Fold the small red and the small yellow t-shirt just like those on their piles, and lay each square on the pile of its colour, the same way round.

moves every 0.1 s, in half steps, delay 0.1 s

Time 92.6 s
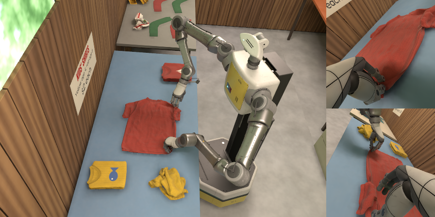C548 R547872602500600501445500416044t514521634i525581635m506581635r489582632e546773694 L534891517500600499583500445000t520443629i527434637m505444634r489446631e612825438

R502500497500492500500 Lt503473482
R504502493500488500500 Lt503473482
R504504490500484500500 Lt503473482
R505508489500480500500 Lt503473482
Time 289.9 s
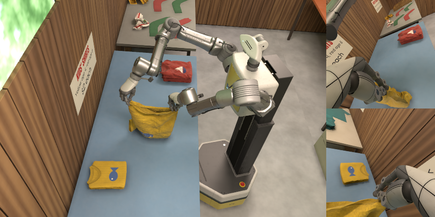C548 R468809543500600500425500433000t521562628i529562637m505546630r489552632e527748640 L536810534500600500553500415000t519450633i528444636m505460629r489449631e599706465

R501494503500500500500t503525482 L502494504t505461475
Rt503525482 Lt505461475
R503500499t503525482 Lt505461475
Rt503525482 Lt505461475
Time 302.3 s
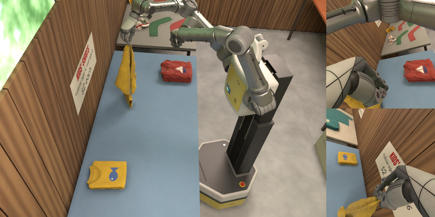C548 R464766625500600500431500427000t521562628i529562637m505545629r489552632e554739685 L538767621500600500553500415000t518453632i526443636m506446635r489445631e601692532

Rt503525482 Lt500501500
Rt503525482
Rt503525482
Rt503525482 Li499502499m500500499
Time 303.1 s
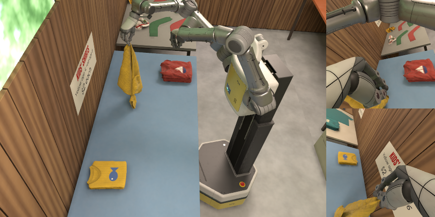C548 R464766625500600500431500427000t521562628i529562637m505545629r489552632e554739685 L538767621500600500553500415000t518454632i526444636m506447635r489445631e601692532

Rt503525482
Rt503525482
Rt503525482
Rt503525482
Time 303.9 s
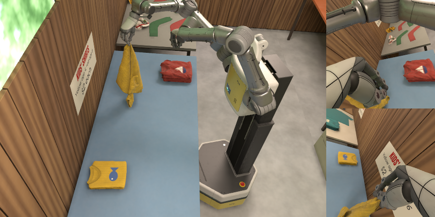C548 R464766625500600500431500427000t521562628i529562637m505545629r489552632e554739685 L538767621500600500553500415000t518454632i526443636m506447635r489445631e601692532

Rt503525482
Rt503525482 Lt500499500
Rt503525482
Rt503525482
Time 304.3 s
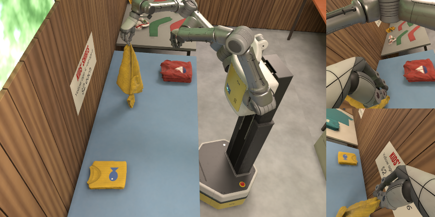C548 R464766625500600500431500427000t521562628i529562637m505545629r489552632e554739685 L538767621500600500553500415000t518454632i526444636m506447635r489445631e601692532

Rt503525482
Rt503525482
Rt503525482
Rt503525482
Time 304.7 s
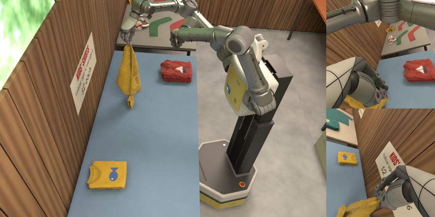C548 R464766625500600500431500427000t521562628i529562637m505545629r489552632e554739685 L538767621500600500553500415000t518454632i526444636m506447635r489445631e601692532

Rt503525482
Rt503525482
Rt503525482
Rt503525482
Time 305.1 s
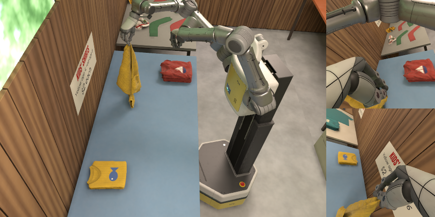C548 R464766625500600500431500427000t521562628i529562637m505545629r489552632e554739685 L538767621500600500553500415000t518454632i526444636m506447635r489445631e601692532

Rt503525482
Rt503525482
Rt503525482
Rt503525482
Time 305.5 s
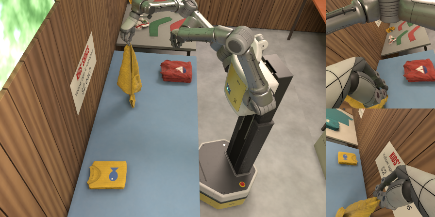C548 R464766625500600500432500427000t521562628i529562637m505545629r489552632e554739685 L538767621500600500553500415000t518454632i526444636m506447635r489445631e601692532

Rt503525482
Rt503525482
Rt503525482
Rt503525482
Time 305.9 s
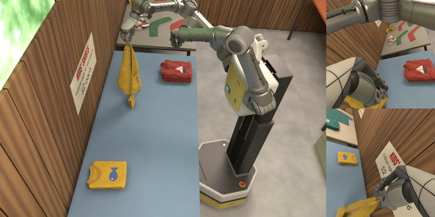C548 R464766625500600500431500427000t521562628i529562637m505545629r489552632e554739685 L538767621500600500553500415000t518454632i526444636m506447635r489445631e601692532

Rt503525482
Rt503525482
Rt503525482
Rt503525482
Rt503525482
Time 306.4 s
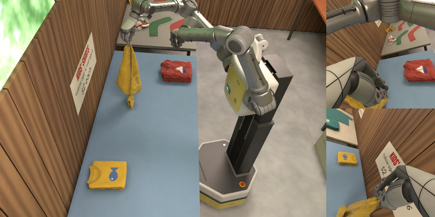C548 R464766625500600500431500427000t521562628i529562637m505545629r489552632e554739685 L538767621500600500553500415000t518454632i526444636m506447635r488445631e601692532

Rt503525482
Rt503525482
Rt503525482
Rt503525482
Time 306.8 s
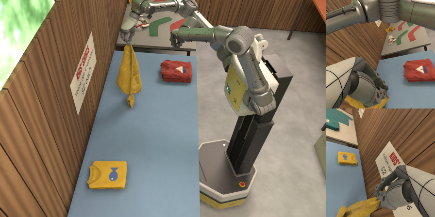C548 R464766625500600500432500427000t521562628i529562637m505545629r489552632e554739685 L538767621500600500553500415000t518454632i526444636m506447635r489445631e601692532

Rt503525482 Lt500498500
Rt503525482
R504496498t503525482 L505498496i499503499
R506492494t503525482 L509500487
R509486489t503525482 L513502475500498500500t500499500
R512480481t503525482 L519504462t500502500i500501499m500498500r500498500
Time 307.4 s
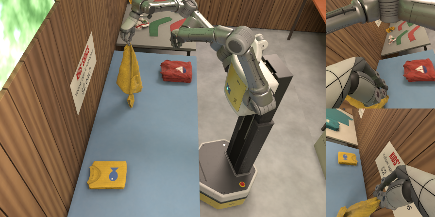C548 R464766625500600500431500427000t521562628i529562637m505545629r489552632e554739685 L539767620500600500553500415000t518453633i526443636m506446635r489445631e602691530

R514476478t503525482 L524506451500496500500t499504501i500498500m500496501r500497500
R517472473t503525482 L529510440500496500500t498509501i501493501m500492501r500492500
R519470470t503525482 L532514435500496500500t499505501i500496500m500495500r500496500
R518470469t503525482 L532516431500496500500t499506501i500494500m500494500r500494500
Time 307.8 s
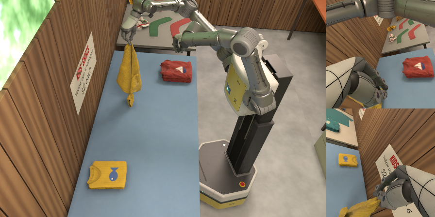C548 R466762621500600500431500427000t521562628i529562637m505545629r489552632e554737684 L543769610500600500555500416000t517457633i526441636m506442635r488441631e605688522

R519472467t503525482 L528516430498496499500t500502500i499499499m501498500r500499500
R520474465t503525482 L525516431498496499500t499505500i499495499m501495500r500496500
R521478464t503525482 L524518430498496499500t500501500i499499499m500498500r500498500
R519484462t503525482e497486486 L522518429498496499500t499504501i500496500m500495500r500495500
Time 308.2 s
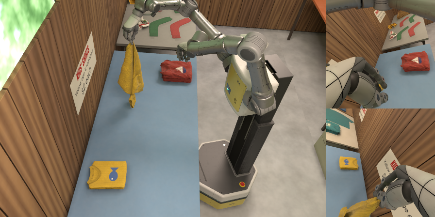C548 R470755613500600500432500427000t521562628i529562637m505545629r489552632e553734681 L549773594500600500558500418011t516463634i525436635m507436635r488436631e611686507

R520490461t503525482 L517518428500496500500t500502500i500498500m500498500r500497500
R524494458t503525482 L513520428499494502500t499505500i500494500m500495500r500495500
R524496456t503525482 L510524428t500501500i500499500m500499500r500499500
R524496456t503525482 L512524429500496500500t499504500i500496500m500496500r500496500
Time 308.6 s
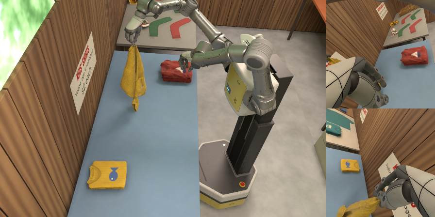C548 R474754604500600500431500427000t521562628i529562637m505545629r489552632e552732679 L552778578500600500561500421019t516467634i525432635m506432635r488431631e614686495

R522498455t503525482 L510524428500494500500t500502500i500498500m500498500r500498500
R523498453t503525482 L510524428500494500500t499505500i500495500m500495500r500495500
R525498454t503525482 L509526430502496501500t500501500i500499500m500499500r500499500
R526498452t503525482e494488480 L509526430501496503500t499504500i500496500m500496500r500496500
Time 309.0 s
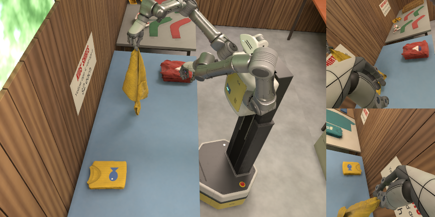C548 R478754596500600500431500427000t521562628i529562637m505545629r489552632e551731677 L554783564499600501564501423025t515470634i525429635m506429635r488428631e616688486

R525498450t503525482 L509526430501496503500t500501500i500499500m500499500r500499500
R525496450t503525482 L509528430503496502500t499505500i500495500m500495500r500495500
R525498450t503525482 L507530429503496502500t500501500i500499500m500499500r500499500
R523498448t503525482 L505530429502496504500t499504500i500496500m500496500r500496500e506534435
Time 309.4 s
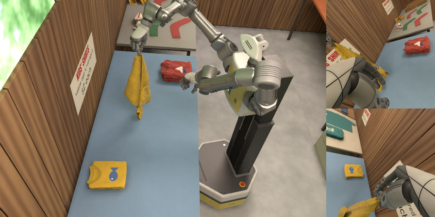C548 R484754584500600500431500427000t521562628i529562637m505545629r489552632e549728671 L555790547497600504566505425032t515474634i525425635m507425635r488424631e620694468

R524496447t503525482 L505530432502496504500t500501500i500499500m500499500r500499500e505542429
R527496446t503525482 L505530432502494504500t499505500i500495500m500495500r500496500e507550426
R526498445t503525482 L504532431502494504500t500501500i500499500m500499500r500499500e511556427
R526498445t503525482 L504534431502496504500t499504500i500496500m500496500r500496500e515558429
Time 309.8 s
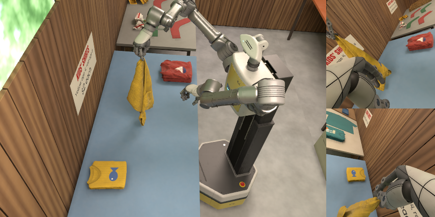C548 R488754574500600500431500427000t521562628i529562637m505545629r489552632e548726667 L555797534494600506568509427037t514476634i525422635m507422635r488422631e621702456

R527498443t503525482 L503534433503496502500t500501500i500499500m500499500r500499500e520562432
R528498445t503525482 L504534434503496502500t499504500i500496500m500496500r500496500e525564435
R527498446t503525482 L502532437502496504500t500501500i500499500m500499500r500499500e529564440
R524498451t503525482 L501528446502496504500t499503500i500497500m500497500r500497500e525558450
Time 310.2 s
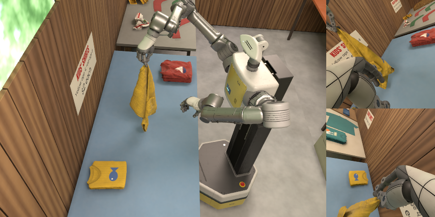C548 R494754560500600500431500427000t521562628i529562637m505545629r489552632e545723657 L555806517491599510571514430045t514480634i525418636m507418635r488418631e629719437

R519498460t503525482 L502526456502496504500e522548462
R514498474t503525482 L502518468502498504500
R511498483t503525482 L501512479
Rt503525482 L501504491
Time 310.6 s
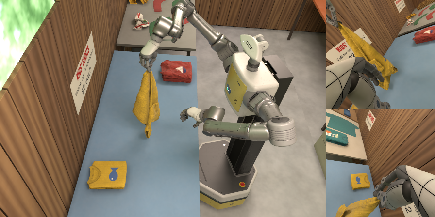C548 R497754552500600500431500427000t521562628i529562637m505545629r489552632e544721653 L555811508488599512571517432049t513481634i525416635m507416635r488416631e634727431

R503498502t503525482
Rt503525482 L502498504
Rt503525482
Rt503525482
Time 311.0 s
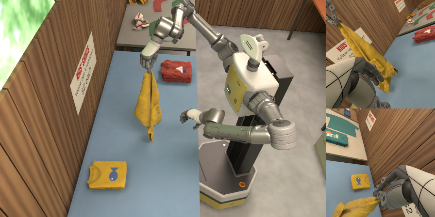C548 R498754550500600500431500427000t521562628i529562637m505545629r489552632e544721652 L555811507488599512571517432049t513482634i525416635m507416635r488416631e635729430

Rt503525482
R502498504t503525482 L502498504
R502500508t503525482 L502500508
R500500512t503525482 L501500513
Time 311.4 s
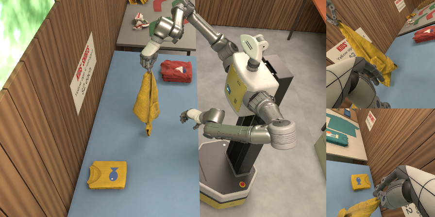C548 R498754551500600500432500427000t521562628i529562637m505545629r489552632e544721652 L555811507488599512572517432049t513482634i525416635m507416635r488416631e634728430

R500500512t503525482
Rt503525482 L501498506
Rt503525482 L502498504
Rt503525482
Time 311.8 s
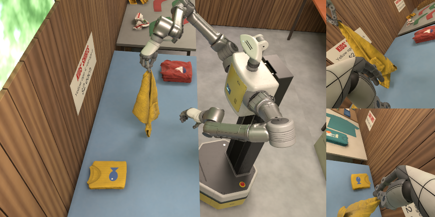C548 R497754552500600500431500427000t521562628i529562637m505545629r489552632e544722653 L555812508488599512572517432049t513482634i525416635m507416635r488416631e633727431

Rt503525482
Rt503525482
Rt503525482
Rt503525482
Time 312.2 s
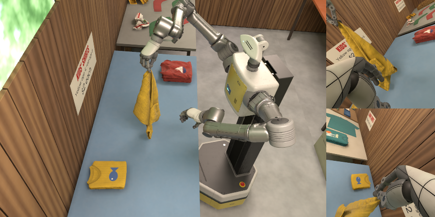C548 R497754552500600500432500427000t521562628i529562637m505545629r489552632e544722653 L555812508488599512571517432049t513482634i525416635m507416635r488416631e633727431

Rt503525482
Rt503525482
Rt503525482
Rt503525482
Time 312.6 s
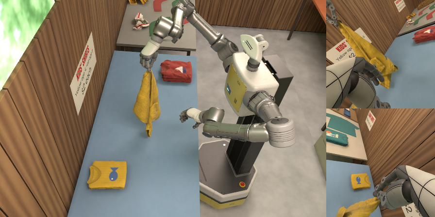C548 R497754552500600500432500427000t521562628i529562637m505545629r489552632e544722653 L555812508488599512572517432049t513482634i525416635m507416635r488416631e633727431

Rt503525482
Rt503525482
Rt503525482
Rt503525482
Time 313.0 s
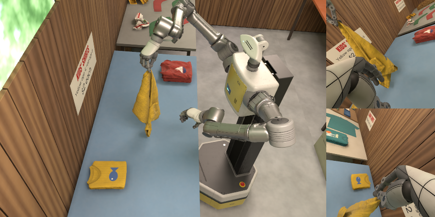C548 R497754552500600500432500427000t521562628i529562637m505545629r489552632e544722653 L555812508488599512572517432049t513482634i525416635m507416635r488416631e633727431

Rt503525482
Rt503525482
Rt503525482
Rt503525482
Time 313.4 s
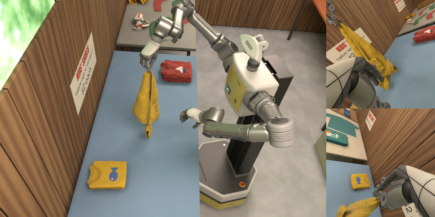C548 R497754552500600500432500427000t521562628i529562637m505545629r489552632e544722653 L555812508488599512572517432049t513482634i525416635m507416635r488416631e633727431

Rt503525482
Rt503525482
Rt503525482
Rt503525482
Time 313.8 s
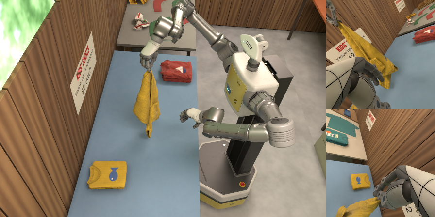C548 R497754552500600500432500427000t521562628i529562637m505545629r489552632e544722653 L555812508488599512572517432049t513482634i525416635m507416635r488416631e633727431

Rt503525482
Rt503525482
Rt503525482
R505498503500504500500t503525482 L502500501
R508498503500508500500t503525482 L503500499
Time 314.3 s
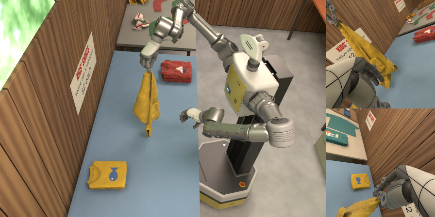C548 R497754552500600500431500427000t521562628i529562637m505545629r489552632e545722653 L555812508488599512571517432049t513482634i525416635m507416635r488416631e633727431

R512500503500514500500t503525482 L503500495
R518500502500520500500t503525482e510484495 L503502492500502500500i500501500m500501500
R521498501499526502500t503525482e514480493 L504502490498502499500e502526485
R523500501500530500500t503525482e513480491 L503502488498502499500t500499500r500501500
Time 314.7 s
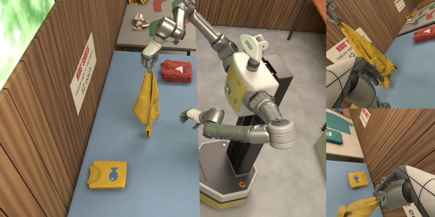C548 R499754552500600500424500435000t521562628i529562637m505545629r489552632e546720653 L555812507488599512571517432049t513482634i525416635m507416635r488416631e634729430

R525502502500532500500t503525482 L501504487498504499500
R525502502500534500500t503525482 L503506488
R524500503500534500500t503525482 L503504488500502500500e506526487
R526500504500534500500t503525482 L503504488498502499500i500501500m500501500e506526487
